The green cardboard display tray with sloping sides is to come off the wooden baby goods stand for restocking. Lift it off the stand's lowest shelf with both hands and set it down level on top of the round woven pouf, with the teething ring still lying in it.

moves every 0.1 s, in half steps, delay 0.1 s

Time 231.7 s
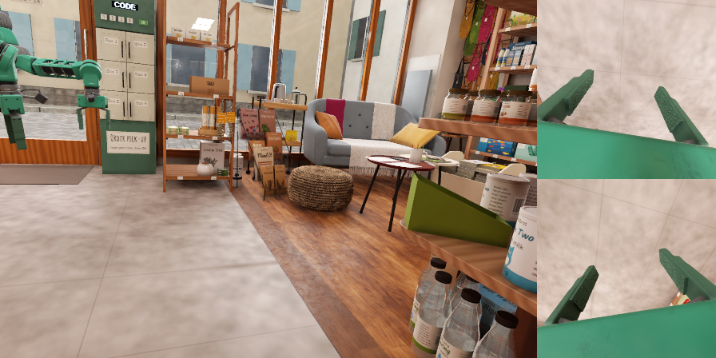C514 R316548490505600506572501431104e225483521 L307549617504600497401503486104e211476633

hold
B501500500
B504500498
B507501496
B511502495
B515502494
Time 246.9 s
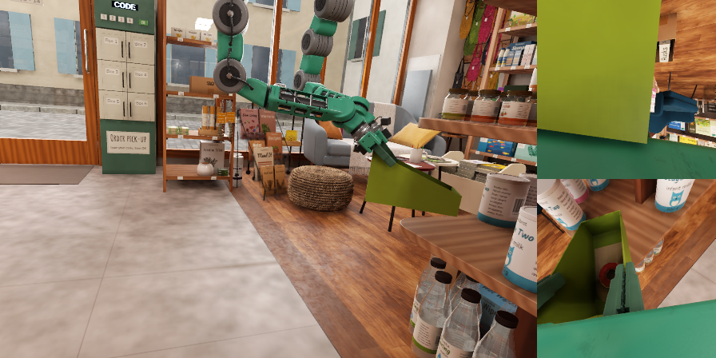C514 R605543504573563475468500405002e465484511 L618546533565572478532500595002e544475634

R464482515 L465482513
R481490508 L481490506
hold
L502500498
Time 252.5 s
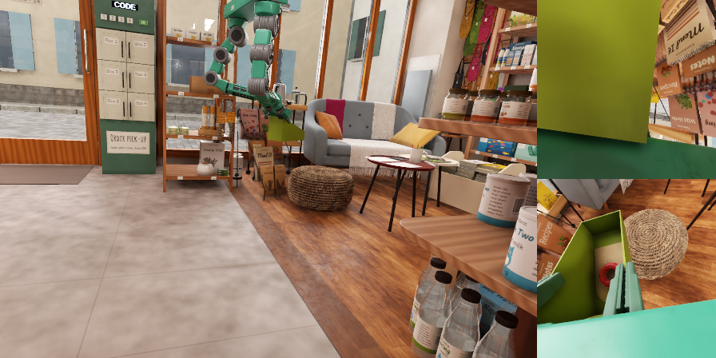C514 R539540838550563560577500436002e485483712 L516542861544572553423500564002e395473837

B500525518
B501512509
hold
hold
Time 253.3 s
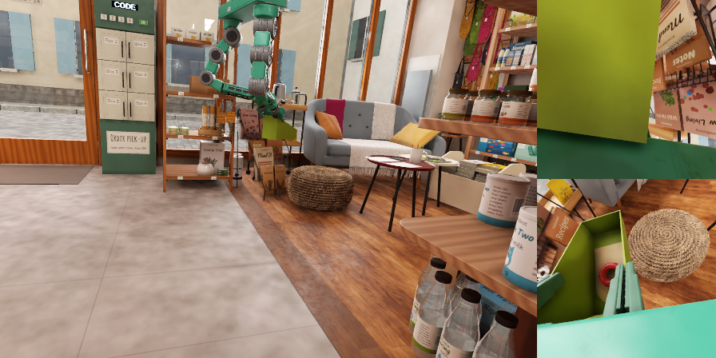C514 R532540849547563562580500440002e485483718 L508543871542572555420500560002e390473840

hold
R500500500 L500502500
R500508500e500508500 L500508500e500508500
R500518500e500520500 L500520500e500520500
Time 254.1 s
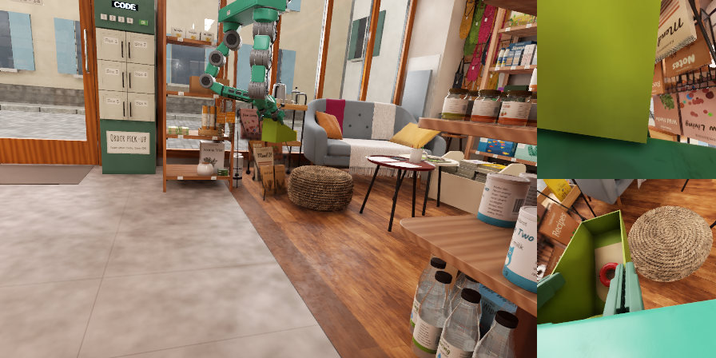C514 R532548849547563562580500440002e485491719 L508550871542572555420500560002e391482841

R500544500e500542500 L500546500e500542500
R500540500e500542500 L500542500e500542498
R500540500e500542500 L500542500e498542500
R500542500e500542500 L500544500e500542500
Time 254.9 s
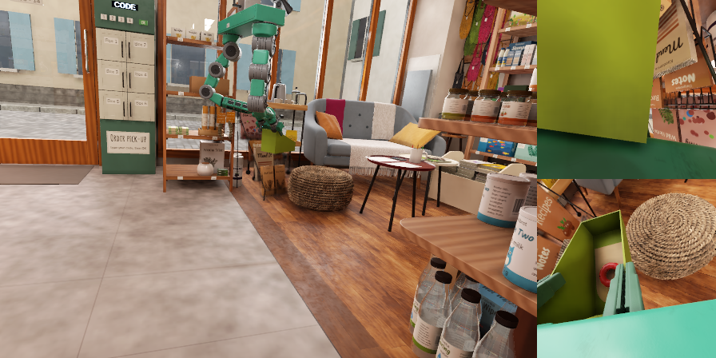C514 R532567849547563562580500440002e485509719 L508570871542572555420500560002e391500841

R498542500e500542500 L500542502e498542498
R500542500e500542500 L500542502e500542498
R500538500e500542500 L502538500e500540500
R500540500e500542498 L500540500e500542500
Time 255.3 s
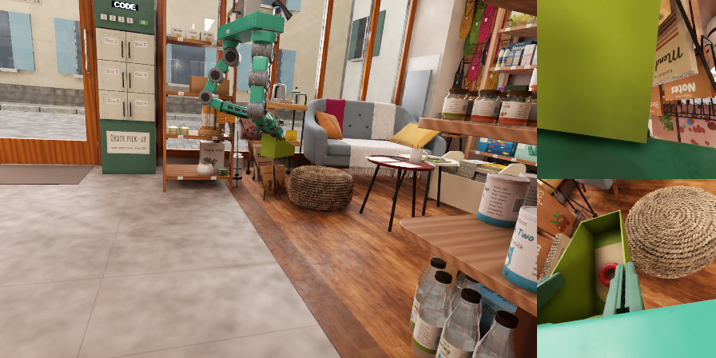C514 R532576849547563562580500440002e485519719 L508579871542572555420500560002e391509841

R500538500e500542500 L500540500e498542500
R500534500e500542498 L500536500e498542500
R500524500e500536498 L500524500e496534500
L500512500
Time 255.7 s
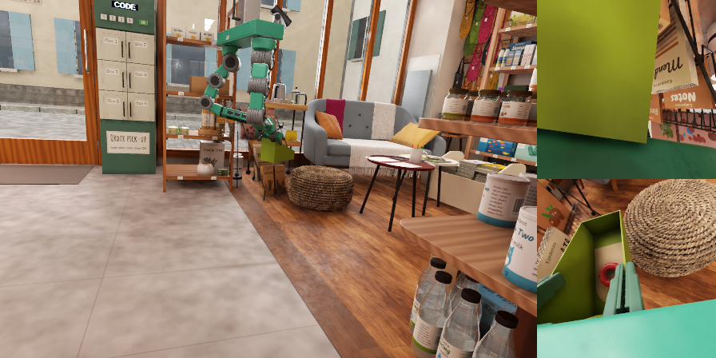C514 R532584849547563562580500440002e485527719 L508587871542572555420500560002e390517841

hold
R500500500
hold
hold
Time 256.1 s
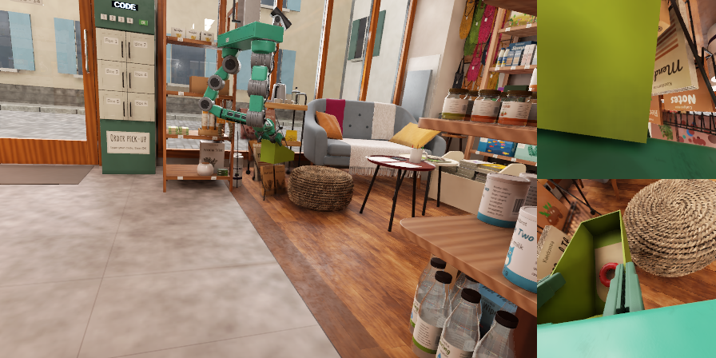C514 R532584849547563562580500440002e485528718 L508587871542572555420500560002e390518841

R514500499500502500500 L516502502500502500500
R530502499500504500500 L534502503500506500500
R546502500500508500500 L554502507500508500500
R558502500500510500500 L566504506500510500500
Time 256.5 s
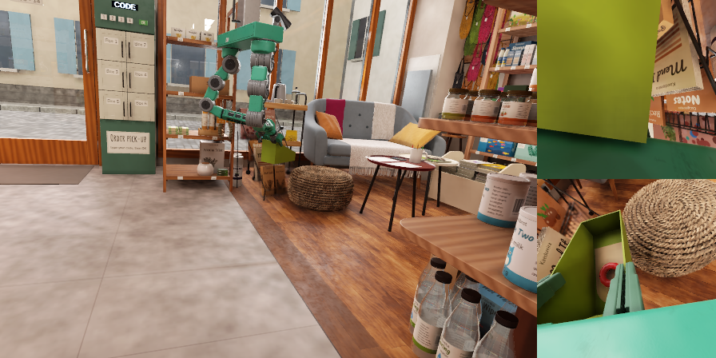C514 R536585849548563561579500438002e484528720 L513588871543572554421500562002e395520839

R564504500500510500500 L572504507500510500500
R564504498502510500500 L574504507500510500500
R564504498502510500500 L574504507500510500500
R562504498500510500500 L572504507500510500500
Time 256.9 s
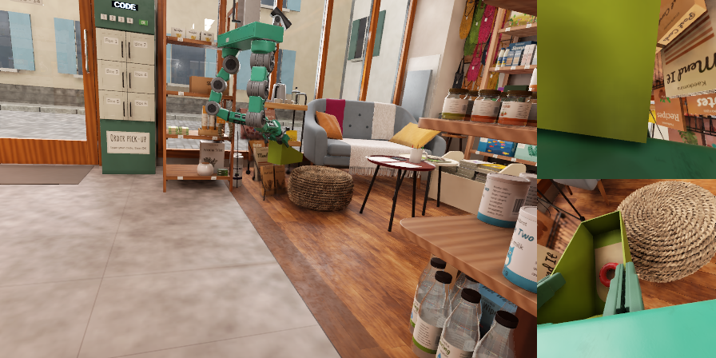C514 R551586849553563557573500432002e485529726 L530589873547572551427500568002e407525838

R562504500500510500500 L572504507500510500500
R562502500500510500500 L572504507500510498500
R560504500500510500500 L570504505500510498500
R560504500500510500500 L570506505500510500500
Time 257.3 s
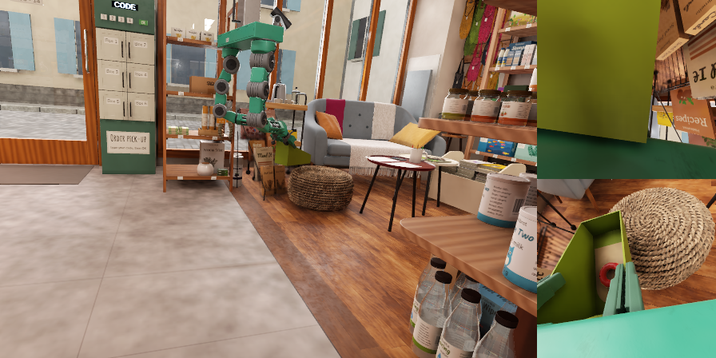C514 R563587849557563553569500427002e487529732 L543590874550572547431500573002e420528838

R558504500500510500500 L568504507500510500500
R558502502500508500500 L568504507500510500500
R558504502500508500500 L568504505500510500500
R556504499502508500500 L566504504500510500500
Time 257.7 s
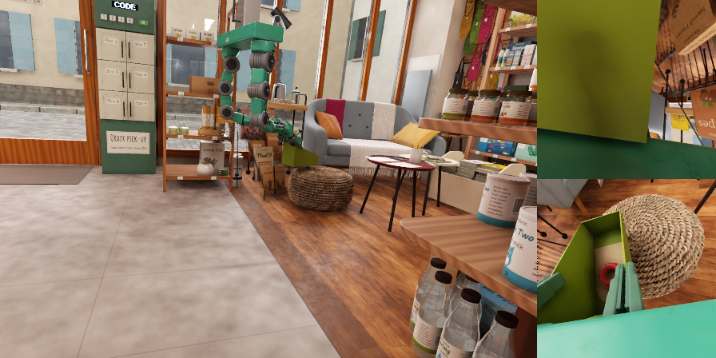C514 R575588849560563549563500423002e491529739 L558591876553572543437500577002e433529839

R556504499502508500500 L566504504500510498500
R554504501500508500500 L564504504500508500500
R554504501500508500500 L562506506500508500500
R554502501500508500500 L564504506500510500500
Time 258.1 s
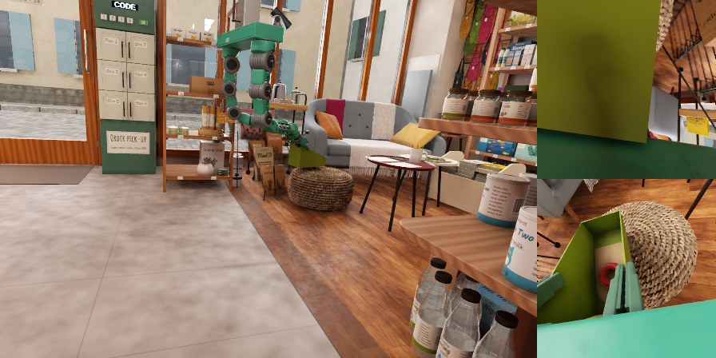C514 R587589849563563545558500419002e496528746 L572592877556572540442500581002e445528840

R552504501500508500500 L560504506500508500500
R548504501500508500500 L558504504500508500500
R546506500500508500500 L556506503500508500500
R546504502500508500500 L554506503500508500500
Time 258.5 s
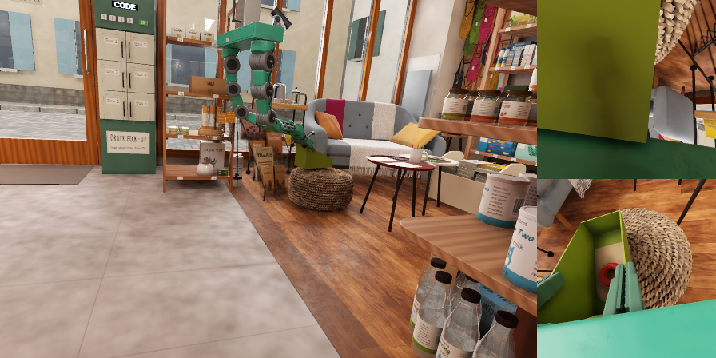C514 R599590849566563541553500415002e501526752 L584593878559572536447500585002e458525842

R544504502502506500500 L552506505500508500500
R542506502502506500500 L550506505500506498500
R536510502500506500500 L544510502500506500500
R528514501500504500500 L534514501500506500500
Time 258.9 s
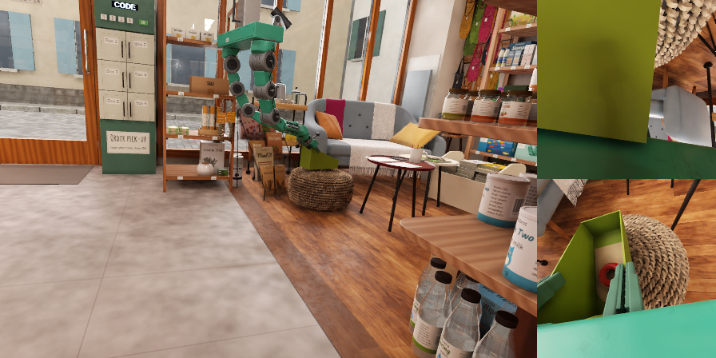C514 R608591850568563538549500413002e507524757 L595594879561572534451500587002e469520844

R516518502500502500500 L518520500
R502524500 L504524498
R496524500 L498524498
R498516502 L498518498
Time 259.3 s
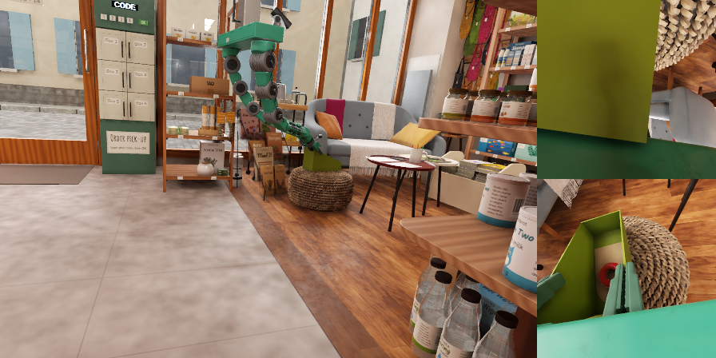C514 R611596850569563536547500412002e510522760 L599599879561572532453500588002e474518845

R500510502 L500510500
hold
hold
R498506502500500500540 L498506500500500500540
R498502502500500500540 L498504500500500500540
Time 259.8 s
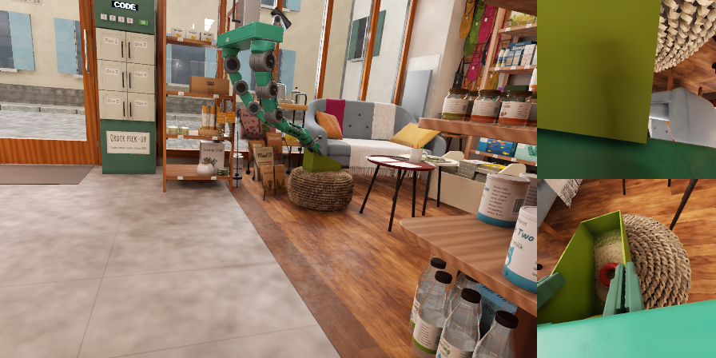C514 R611597850569563537547500412002e510522760 L599599879561572533453500588002e474517845

R498502502500500500540 L498502500500500500540
R498502502500500500540 L498502500500500500540
R498502500500500500540 L498502500500500500540
R496500498500500500540 L496500500500500500540
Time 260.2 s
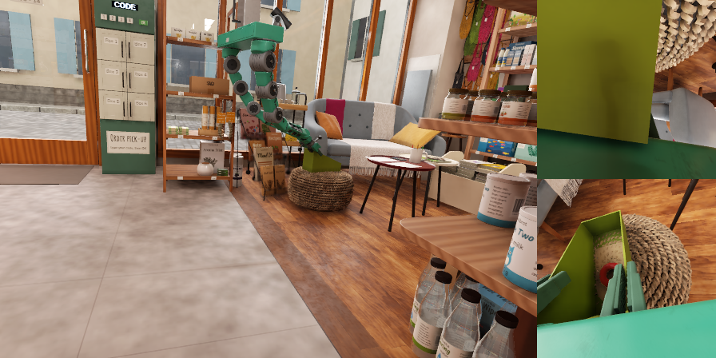C514 R611597850569563537547500412015e510522760 L599599879561572533453500588026e474518845

R491494493500500500540 L490492495500500500540
R481484488500502500540 L483482490500500500535
R466468483498500500537 L470464483
R452456477 L458450480
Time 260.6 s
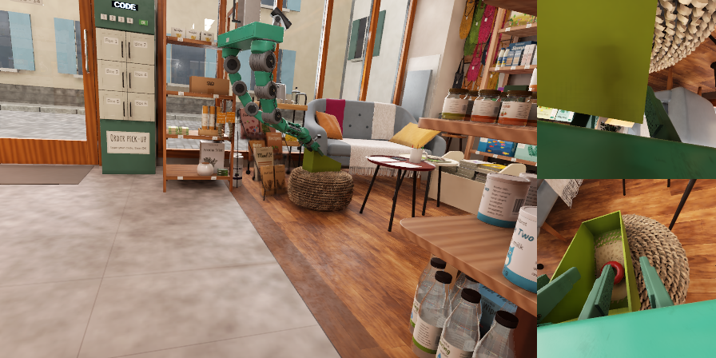C514 R606591847569563536547499412055e506525756 L595594877561572532453500588066e468521844

R444444472500500500500 L450438475
R443440468 L448430475
R446436473 L452428475
R452440475 L460434478
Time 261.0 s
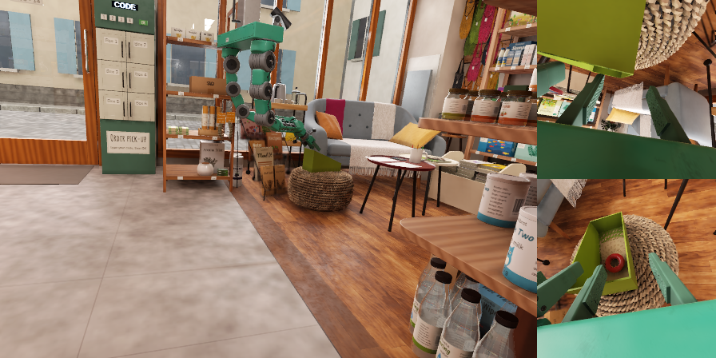C514 R595580842569563536547500412070e495528744 L585581872561572532453500588070e453526841

R466452481 L469446485
R475466488 L479460490
R488482495 L490480495
L498494500
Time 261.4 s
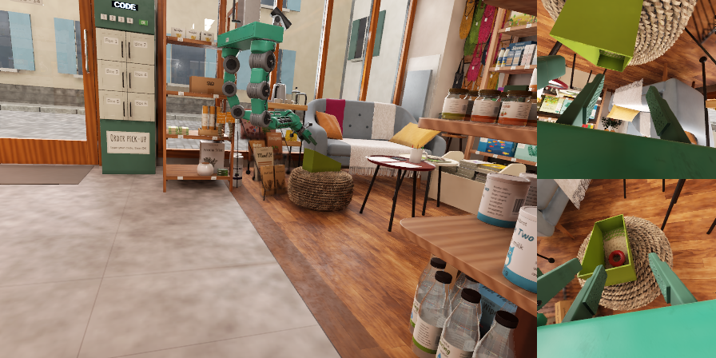C514 R589573838569563536547500412070e491528739 L579573869561572532453500588070e447526840

hold
R502500500
R500500500
hold
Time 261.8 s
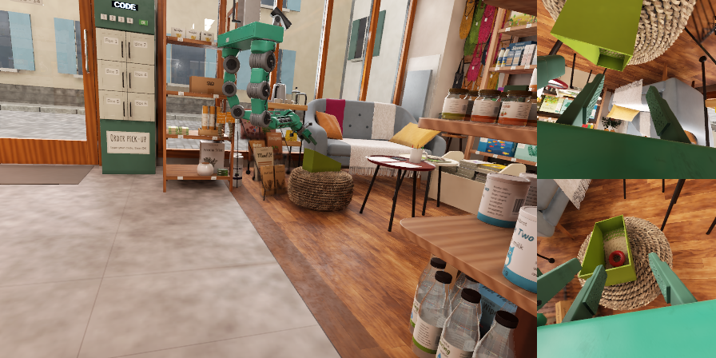C514 R590573839569563536547499412070e491528739 L580573869561572533453500588070e447526840

hold
hold
hold
hold
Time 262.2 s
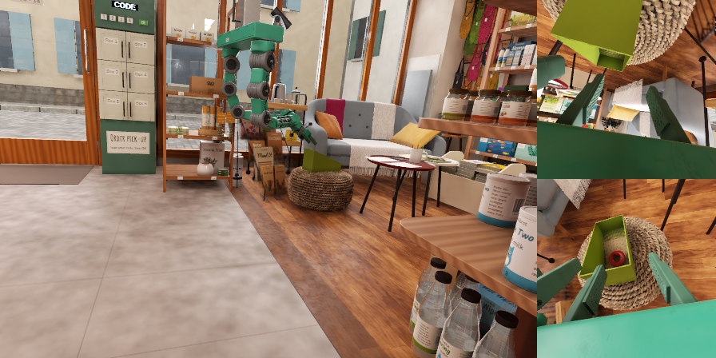C514 R590572839569563536547500412070e491528739 L580573869561572533453500588070e447526840

hold
hold
hold
hold
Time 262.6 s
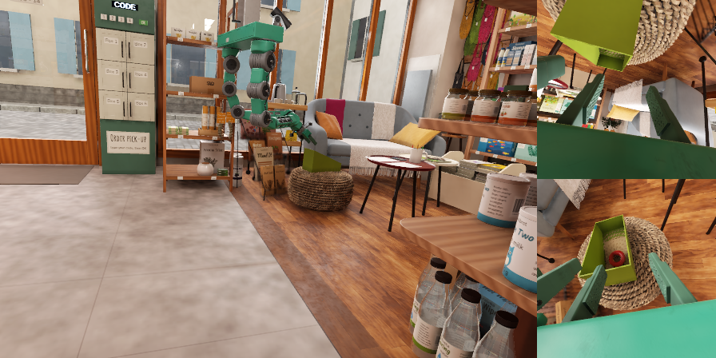C514 R590572839569563536547500412070e491528739 L580573869561572533453500588070e447526840

done
